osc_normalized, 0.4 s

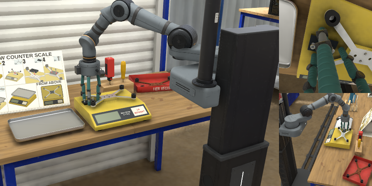R 532 376 86, -1 0 -100, 87 -50 -1, 63. Base. Camera -964 957 768, 80 -46 -37, -49 -87 3

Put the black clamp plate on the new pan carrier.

[-0.001, 0.000, -0.004, 0.000, 0.000, 0.000, 0.63, 0.000, 0.000, 0.000]
